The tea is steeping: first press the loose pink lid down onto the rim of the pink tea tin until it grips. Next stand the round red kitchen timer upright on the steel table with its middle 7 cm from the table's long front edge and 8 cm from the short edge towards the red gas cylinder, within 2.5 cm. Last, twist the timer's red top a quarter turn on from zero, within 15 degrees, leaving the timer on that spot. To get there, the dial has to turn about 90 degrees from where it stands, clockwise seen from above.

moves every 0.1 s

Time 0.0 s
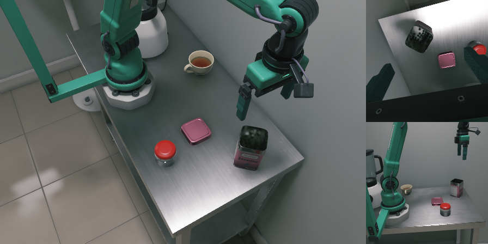C555 R547631354500600500414500449110

hold
R496507504
R489517510
R480529518
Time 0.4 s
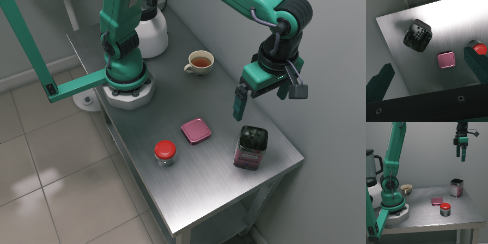C555 R544635355500600500414500449110

R473539525
R468546529
R466549531
R466550531
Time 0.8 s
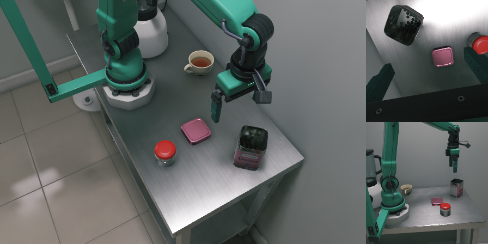C555 R535648363500600500414500449110

R466550531
R465550531
R465550531500501500500
R467551530
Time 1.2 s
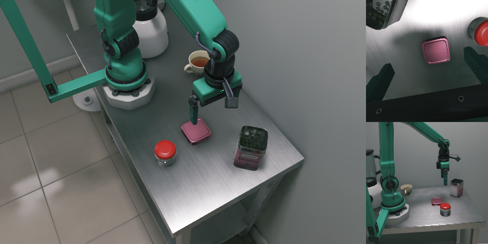C555 R522668375500600500414500449110

R469552528
R476549522
R484544514
R492531507
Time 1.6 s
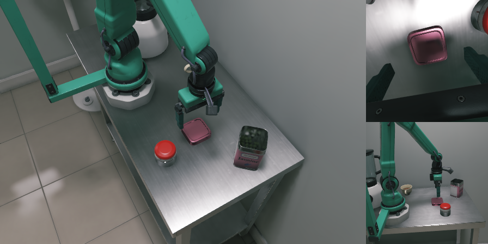C555 R514684382500600500413500450110

R496517503
hold
hold
hold
R501511500
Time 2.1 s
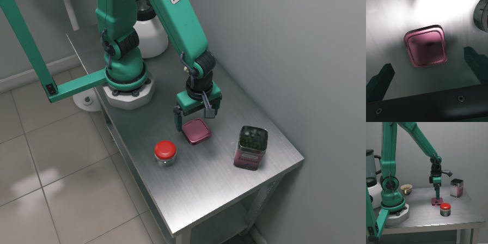C555 R513687382500600500413500450110

R501523500
R501532501500499500500
R500535500
R500530500
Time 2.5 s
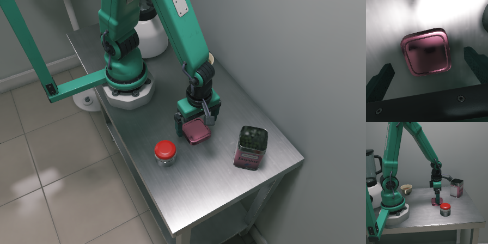C555 R514696382500600500414500449110

R500522500
R500512500
hold
R500502500
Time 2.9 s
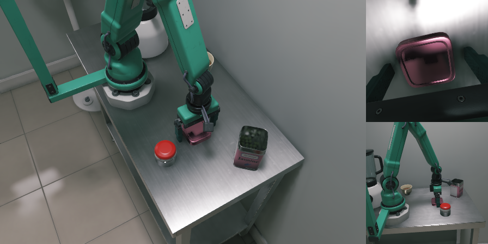C555 R514702382500600500414500449110

R500501500500500500460
R500500500500500500460
R500500500500500500460
R500500500500500500465
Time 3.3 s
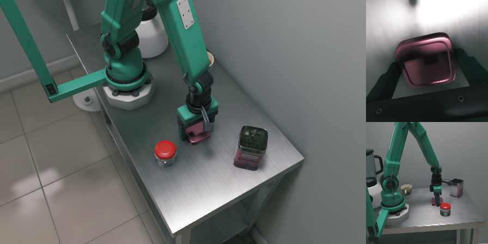C555 R514702382500600500414500449086

hold
hold
R500498500
R500488500
R501476499500501500500
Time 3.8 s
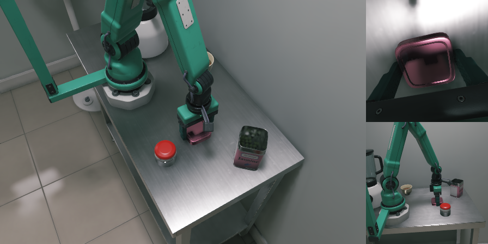C555 R513701382500600500414500449080

R505463497500506500500
R508454495500513500500
R513448493500518500500
R516447491500520500500
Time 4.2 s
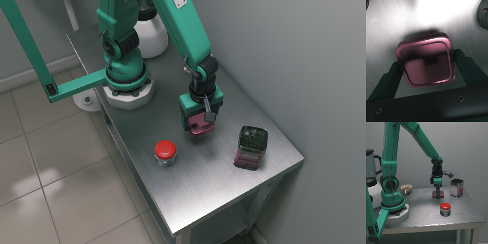C555 R515689381500600500410500457080

R521450487500521500500
R526454484501522501500
R534464480501522501500
R540475476500522500500
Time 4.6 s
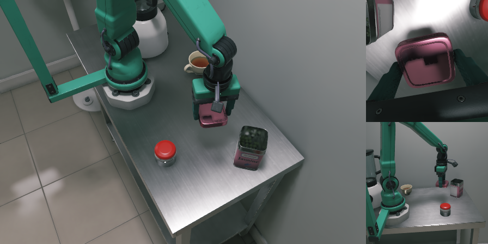C555 R523672377500600500402500481080

R545487473500521500500
R547496471500521500500
R546501472500520500500
R543503473499519499500
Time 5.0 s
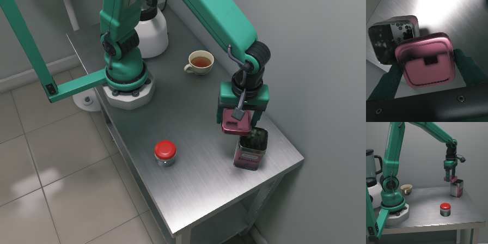C555 R540667367499600501400499510080

R536503478499513499500
R527503484499507499500
R516502491
R508501495500501500500
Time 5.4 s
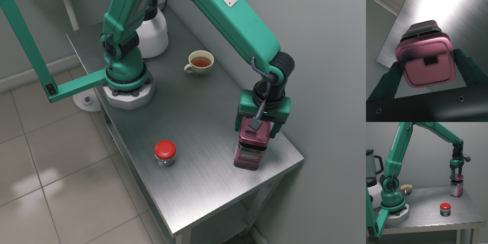C555 R551668361500600500402500521080

R502500498
hold
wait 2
R500501500
R500503500
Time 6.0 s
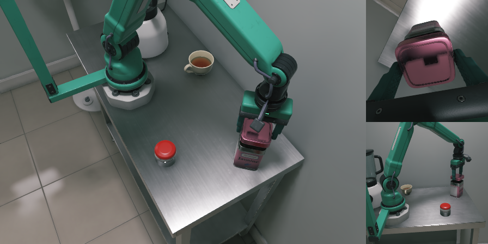C555 R551668360500600500402500522080

R500506501
R499507501
R499507501
R499507500
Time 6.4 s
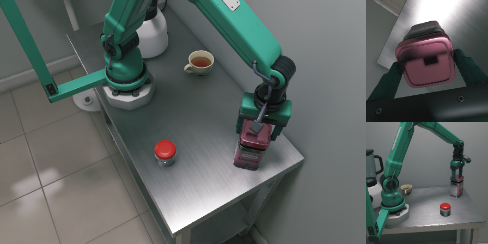C555 R551670361500600500402500522080

R500508500
R500508500
R500507500
R500507500
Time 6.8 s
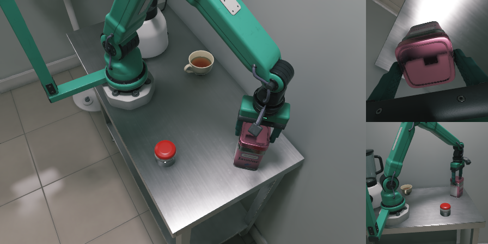C555 R551673361500600500402500522080

R500507500
R500507500
R500507500
R500507500
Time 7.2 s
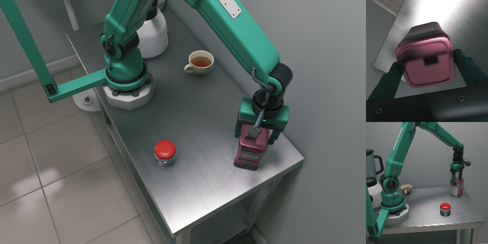C555 R551675361500600500402500522080

R500507500
R500507500
R499507500
R499508501
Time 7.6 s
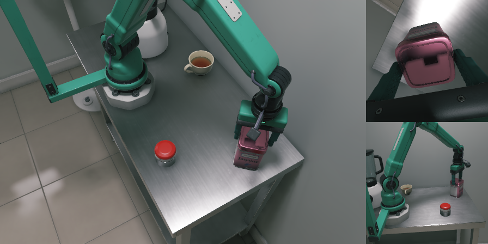C555 R551677361500600500402500522080

R498510501
R498512502
hold
R498512502
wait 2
R499506501
R500502500500500500529
R500501500
